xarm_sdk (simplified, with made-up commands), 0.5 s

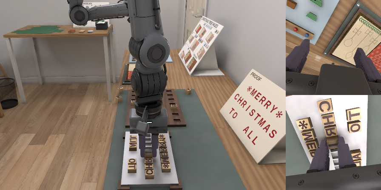R 76 -603 48, 0 0 -100, -94 35 0, 21. L 395 242 148, 0 0 -100, 0 -100 0, 94. Base. Camera -122 -1081 465, 32 84 -43, 93 -36 -1
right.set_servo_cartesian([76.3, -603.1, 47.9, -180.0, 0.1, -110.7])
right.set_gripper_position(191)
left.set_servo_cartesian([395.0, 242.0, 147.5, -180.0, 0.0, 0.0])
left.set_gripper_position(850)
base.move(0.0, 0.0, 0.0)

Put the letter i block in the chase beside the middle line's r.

right.set_servo_cartesian([75.9, -603.6, 38.0, -180.0, 0.0, -110.7])
right.set_gripper_position(326)
left.set_servo_cartesian([395.1, 241.7, 147.5, -180.0, 0.0, 0.0])
base.move(0.0, -0.2, 0.0)
